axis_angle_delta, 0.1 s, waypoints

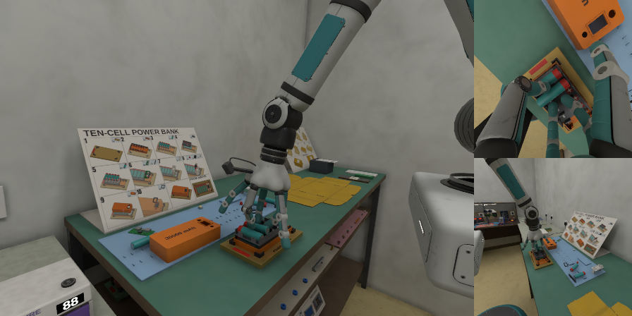R 454 60 67, 13 12 -98, -15 -98 -14, 29, tips 0 -22 145, 91 -29 144, 13 18 147, -13 19 147, -95 -30 143. Base. Camera 221 526 305, 53 -83 -16, -84 -54 3

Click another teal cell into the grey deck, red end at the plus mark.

position: 0.0 0.0 -0.1; gripper: 3.1; thumb: 0.0 -0.5 0.2; index: 0.0 0.0 0.0; middle: 0.1 0.1 0.1; ring: 0.0 0.0 0.0; little: -0.3 -0.1 -0.3
base: 0.0 -0.1 0.0
